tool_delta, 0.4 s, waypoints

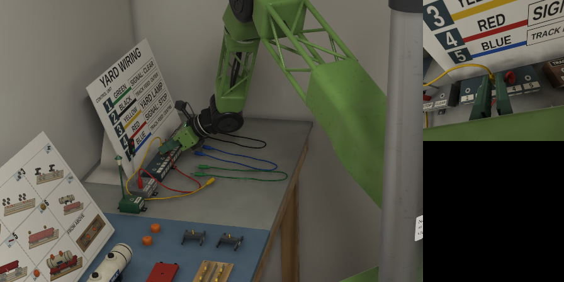R -203 890 1794, -80 54 23, 28 0 96, 10. Base. Camera 945, -3 44 90, 100 7 0

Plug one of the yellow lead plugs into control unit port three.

R489500508500500500490 B500500500
